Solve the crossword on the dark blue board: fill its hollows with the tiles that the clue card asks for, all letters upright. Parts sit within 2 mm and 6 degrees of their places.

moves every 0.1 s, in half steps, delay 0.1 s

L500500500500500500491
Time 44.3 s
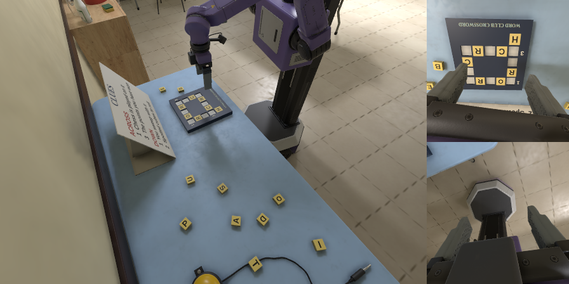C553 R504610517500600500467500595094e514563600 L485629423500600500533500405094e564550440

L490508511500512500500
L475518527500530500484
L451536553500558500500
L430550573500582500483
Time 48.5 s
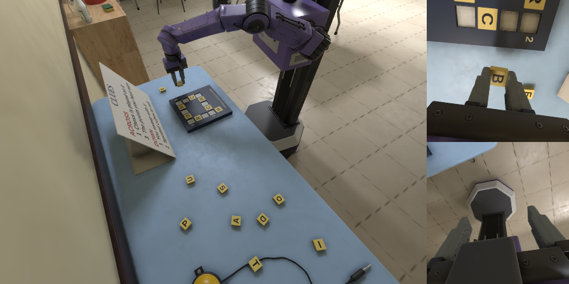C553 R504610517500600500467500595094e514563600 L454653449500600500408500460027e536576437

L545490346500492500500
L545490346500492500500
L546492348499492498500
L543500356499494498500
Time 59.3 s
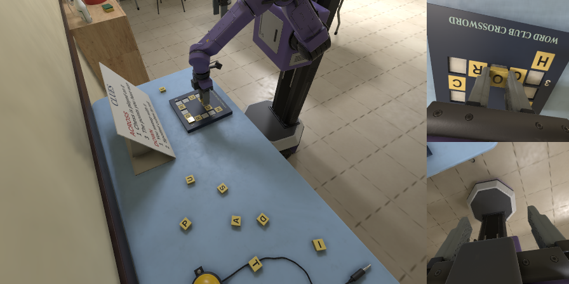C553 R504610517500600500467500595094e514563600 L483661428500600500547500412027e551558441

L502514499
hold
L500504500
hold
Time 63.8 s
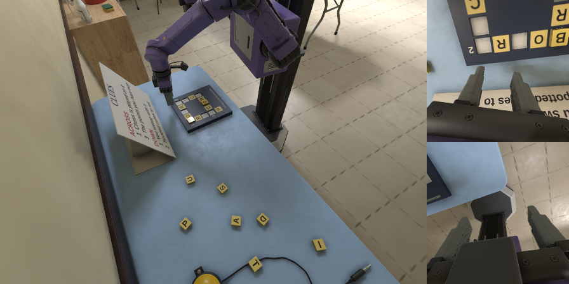C553 R471610504500600500466500594094e480563587 L447652421500600500519500402044e521557428

L457504594500578500500
L446506619500598500500
L438508635500612500500
L436510636500616500500
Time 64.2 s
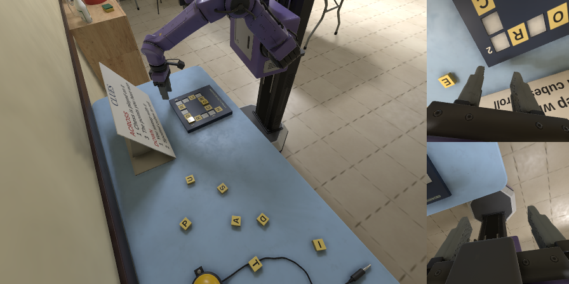C553 R471610504500600500466500594094e480563588 L440652434500600500481500402044e516561430

L444524619500608500500
L456538597502594499500
L472554561502570499500
L486556533501550502500
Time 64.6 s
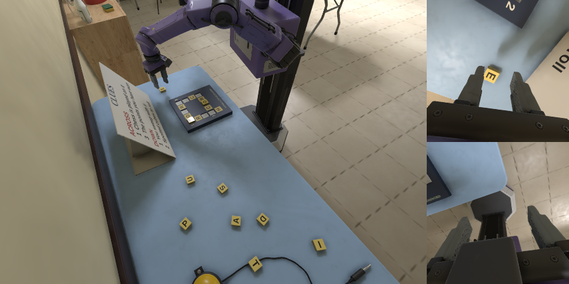C553 R471610505500600500466500594094e480563587 L430656455501600499425500433044e506571435

L494542511501528502500
hold
hold
hold
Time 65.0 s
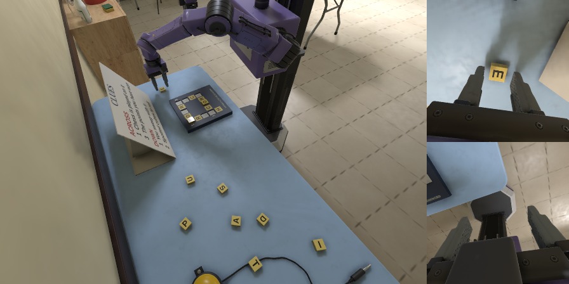C553 R471610504500600500466500594094e480563587 L428663459500600500412500452044e502577436

L501510497
L501520497
L502524499
L500518500
hold
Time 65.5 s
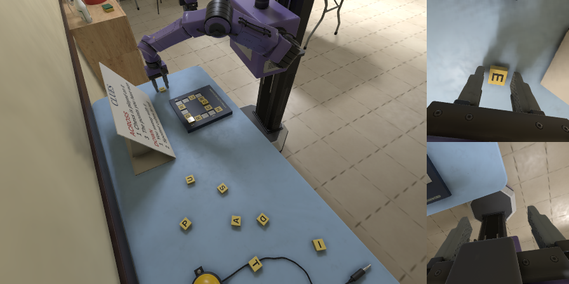C553 R471610504500600500466500594094e480563587 L428666459500600500412500452044e502578436

L500504500
hold
L500500500500500500460
L500500500500500500460
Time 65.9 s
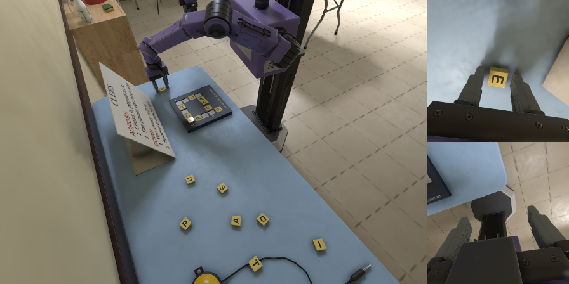C553 R471610504500600500466500594094e480563587 L428667459500600500412500452044e501578436

L500500500500500500462
hold
L500490500
L500474500
L500454500
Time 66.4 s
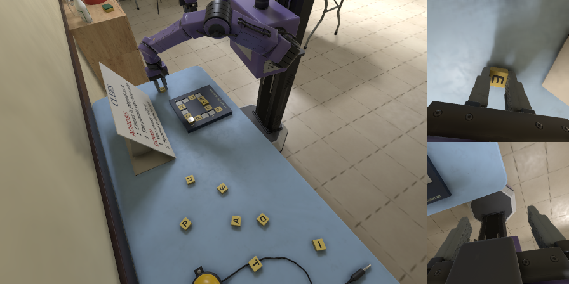C553 R471610504500600500466500594094e480563587 L428666459500600500412500452027e501578436

L502442499
L502448499
L500468500
hold
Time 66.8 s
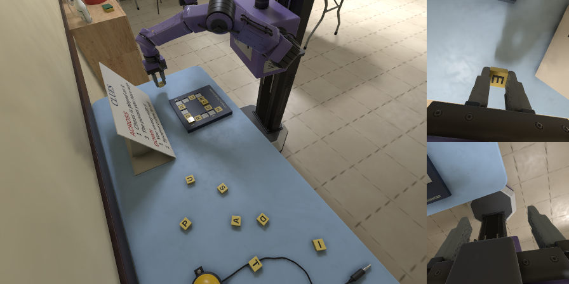C553 R471610504500600500466500594094e480563587 L428658459500600500412500452027e504575436

hold
hold
hold
L517488494
L537476485
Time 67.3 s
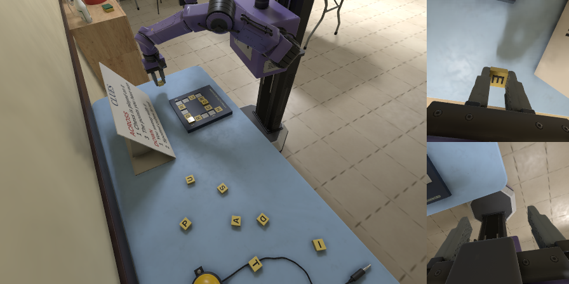C553 R471610504500600500466500594094e480563587 L428657459500600500412500452027e504574436

L571470473
L602476463
L625484455
L634488451
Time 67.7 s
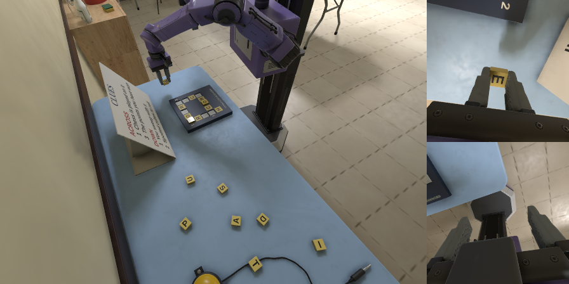C553 R471610505500600500466500594094e480563588 L438653456500600500412500452027e512565431

L635488450
L634492451e602448448
L621502457
L600518464
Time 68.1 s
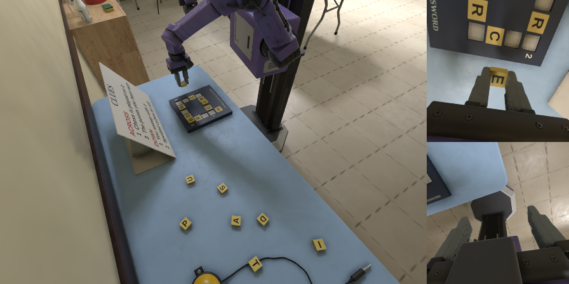C553 R471610504500600500466500594094e480563588 L464651447499600500412499452027e533551421

L565532475
L535542486
L515536493
L505524498
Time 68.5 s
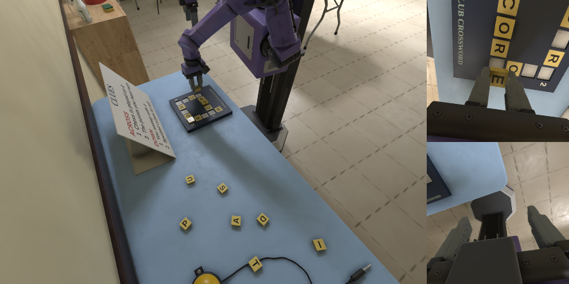C553 R471610504500600500466500594094e480563588 L475655443500600500412500452027e537550419

L502510499
hold
hold
hold
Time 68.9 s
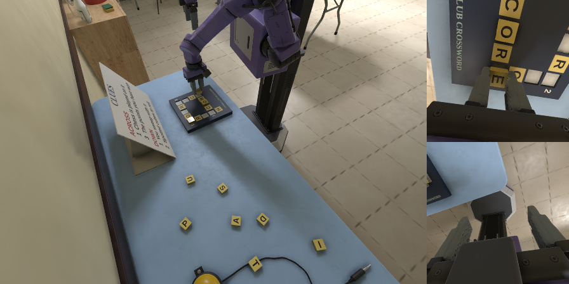C553 R471610504500600500466500594094e480563587 L475659443500600500412500452027e536551419

L498510501500502500500
L498518501
L498524501
L498522501
L500518500
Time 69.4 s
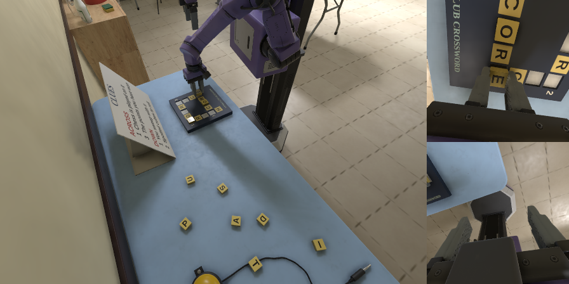C553 R471610504500600500466500594094e480563587 L475661443500600500412500453027e534551419

L500514500
hold
hold
hold
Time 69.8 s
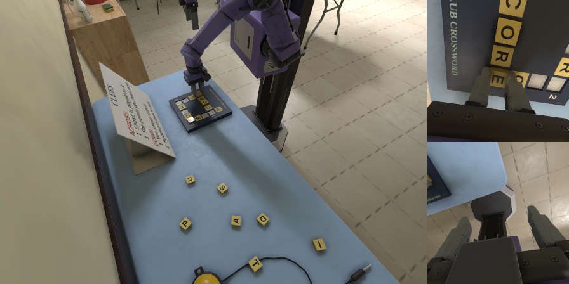C553 R471610505500600500466500594094e480563587 L475663443500600500412500453027e532552420

hold
L498504501500500500513
hold
hold
L500500500
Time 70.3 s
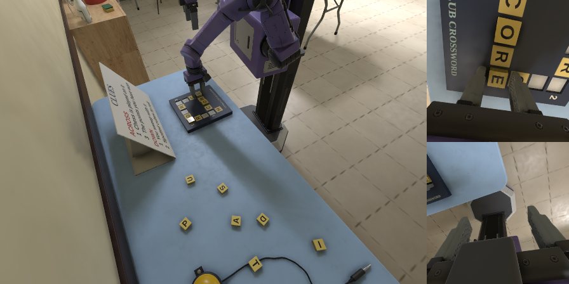C553 R471610504500600500466500594094e480563588 L475664443500600500412500453040e532552420

L500496500
L499476498
L500454489
L497442455
L496448414500502500500
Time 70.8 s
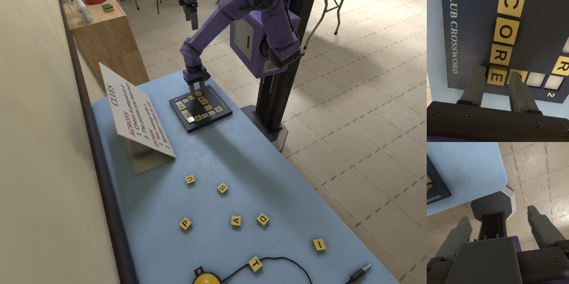C553 R471610504500600500466500594094e480563587 L475661442500600500412500453040e534551419

L495466373500504500500
L494484349500506500503
L495496338
L493500334498504501500e529536423
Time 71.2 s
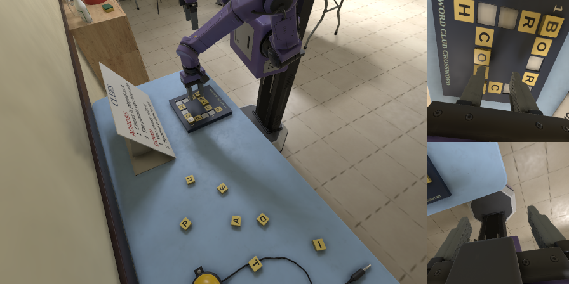C553 R471610504500600500466500594094e480563588 L474654424500600501411500455043e543552409

L493502334497504499500e525542428
L493502332497506499500e518544433
L495502331e513546441
L495500331498506501500
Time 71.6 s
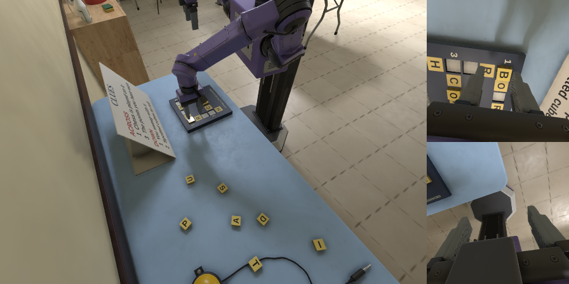C553 R471610504500600500466500594094e480563588 L473653396500600501410500457043e547559396

L495500333
L493500334498506501500
L493502334
L492504335497504499500
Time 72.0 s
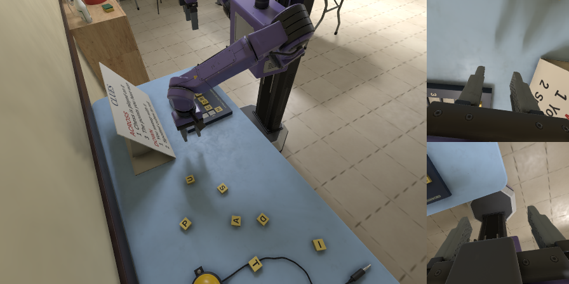C553 R471610504500600500466500594094e480563588 L473653367500600501408500460043e548568387

L492518341497504499500
L493534356498506501500
L495550395
L497554435
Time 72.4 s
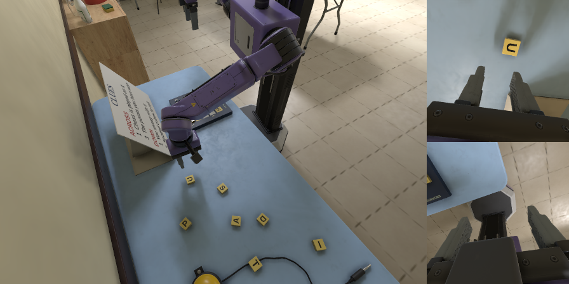C553 R471610504500600500466500594094e480563588 L472656340501600501407501463043e541579381

L497540473
hold
L497504499
hold
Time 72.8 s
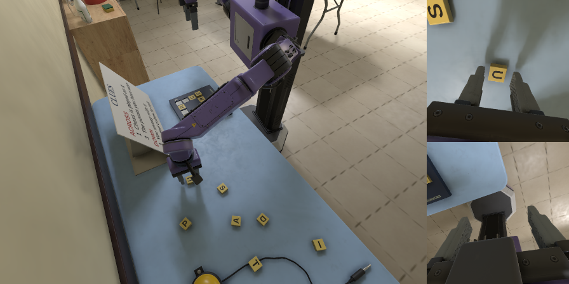C553 R471610504500600500466500594094e480563588 L472663332500600501407500463043e537586380

hold
L501510502
L502520504500498500500
L502524504
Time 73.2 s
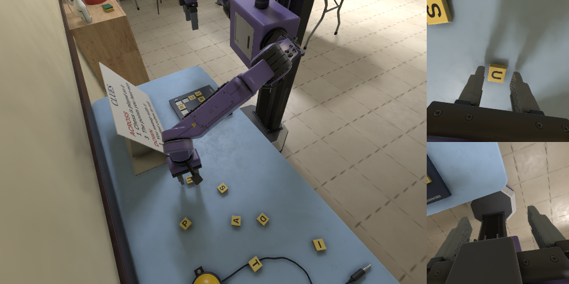C553 R471610504500600500466500594094e480563587 L472664332500600500407500464043e537586380

L501518502
hold
L500504500
hold
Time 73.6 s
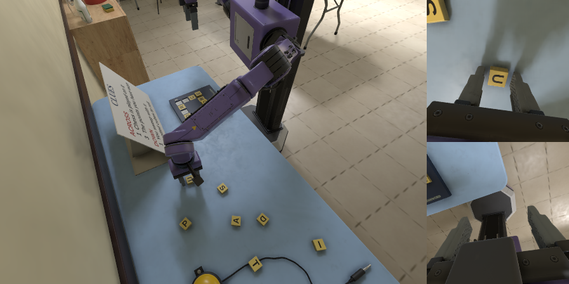C553 R471610504500600500466500594094e480563587 L472667332500600500407500463043e537587379

L498500501500500500460
L498500501500500500460
L500500500500500500463
hold
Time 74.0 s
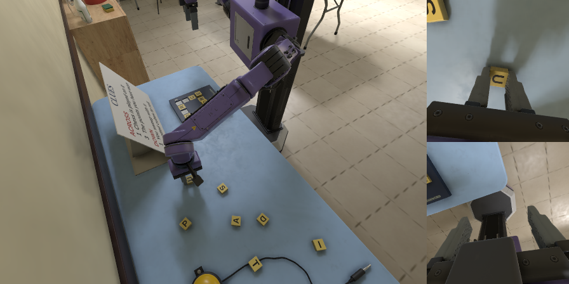C553 R471610504500600500466500594094e480563587 L472667332500600500407500463027e537587379

L500490500
L500474500
L500454500
L501442502
L501448502
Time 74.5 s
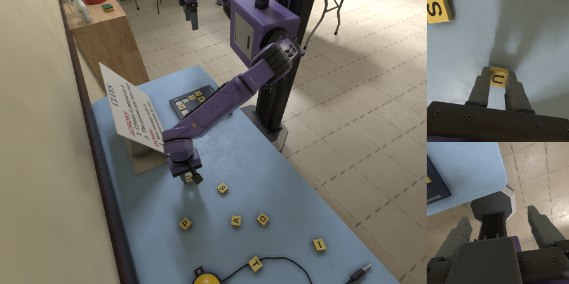C553 R471610504500600500466500594094e480563587 L472662332500600500407500463027e537586380

L501468502
L500488500
hold
hold
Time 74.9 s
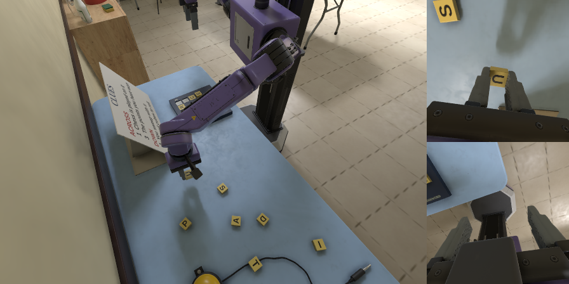C553 R471610504500600500466500594094e480563587 L472657332500600500407500463027e538583380

hold
L504486524e520484500
L508476551500498500500e537464505
L515470596500496500500e555442510
L522478628500494500500
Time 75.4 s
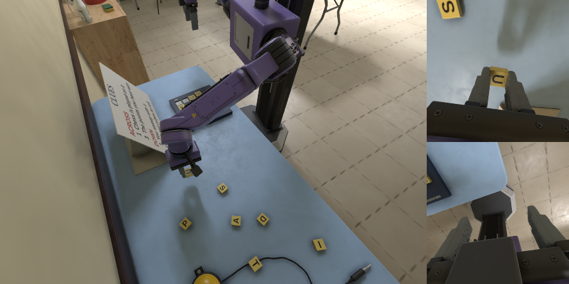C553 R471610504500600500466500594094e480563587 L472656335500600500407500463027e541581381

L527486652499494498500
L528492661502492499500
L528492665502492499500
L530492664504492498500e534444542
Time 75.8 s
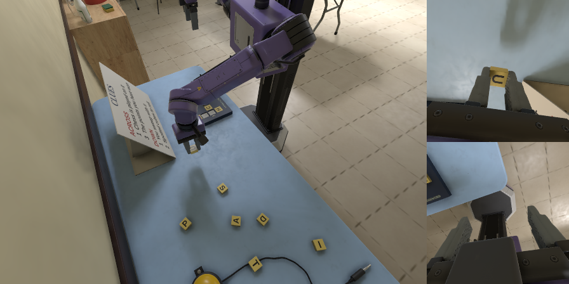C553 R471610504500600500466500594094e480563587 L476652362500600499409499459027e553566387

L530492664502494499500e525448546
L529494662502494499500e516452550
L527504657502494499500e503456551
L524516642502494499500e491464548
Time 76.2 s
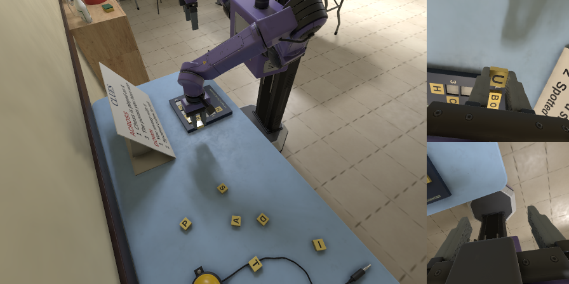C553 R471610504500600500466500594094e480563587 L480651387499600499411499455027e556559393

L519532606
L512542565502496499500
L504538529
L500528511
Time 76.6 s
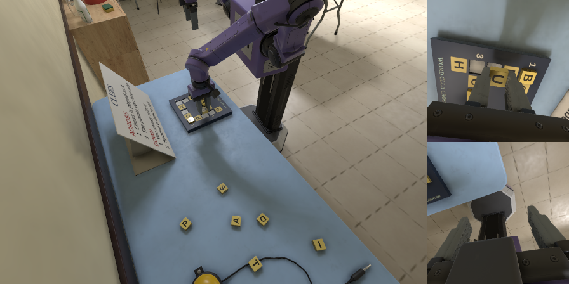C553 R471610505500600500466500594094e480563587 L484656408500600499412500453027e552554400

hold
hold
hold
hold
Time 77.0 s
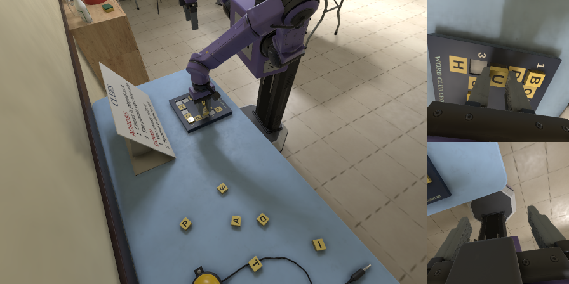C553 R471610504500600500466500594094e480563587 L484659409500600500412500452027e551555400

L500508500
L501516502
L501522502
L501522502
L498518501
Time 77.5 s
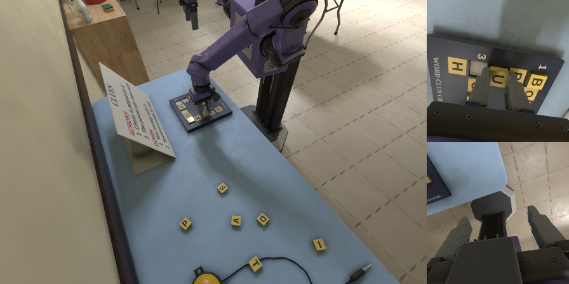C553 R471610504500600500466500594094e480563588 L484661409500600500412500452027e550555400

L500514500
hold
hold
hold
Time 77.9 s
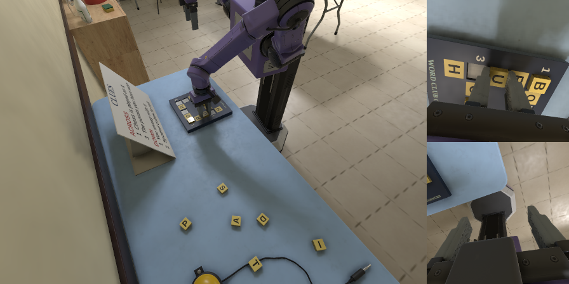C553 R471610504500600500466500594094e480563588 L484663409500600500412500452027e548556400

L501502502500502500513
hold
hold
hold
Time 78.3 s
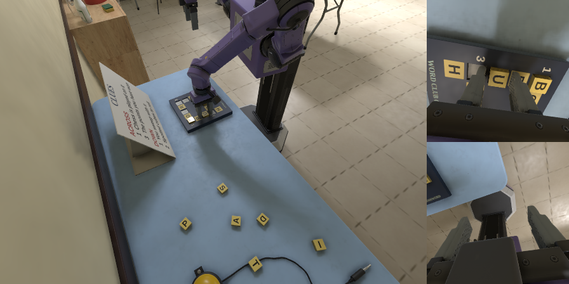C553 R471610504500600500466500594094e480563587 L484664409500600500412500453040e548556400

L499496498
L500480496
L500464485
L498460452500498500500
L499468415
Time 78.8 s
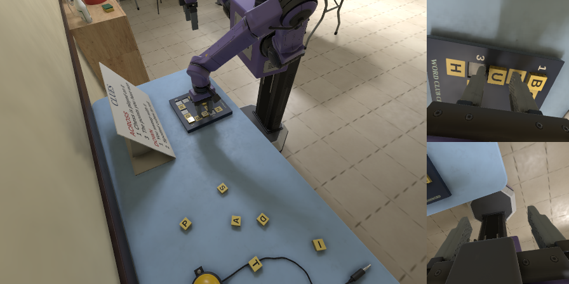C553 R471610504500600500466500594094e480563587 L484660408500600500412500453040e550555400

L499480376500494500500e530528456
L501488351500492500503e528536450
L506490337499488498500e524540452
L512488337499488498500
